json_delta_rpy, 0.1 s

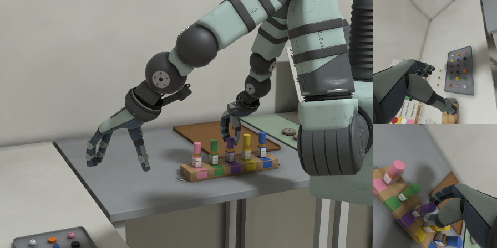R 439 -375 898, 0 1 -100, 80 -60 -1, 26, tips 13 20 105, 20 59 105, 5 59 105, -8 34 55. L 433 288 1054, 0 0 -100, -100 0 0, 81, tips 13 10 103, 18 -89 104, 3 -89 105, -11 -90 102. Base. Camera -79 1223 1444, 36 -89 -29, -92 -38 0

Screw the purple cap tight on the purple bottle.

{"right": {"position": {"x": 0.3, "y": -0.2, "z": 0.9}, "rotation": {"roll": -0.3, "pitch": -0.1, "yaw": 10.1}}, "left": {"position": {"x": 0.2, "y": 0.4, "z": -0.2}}}
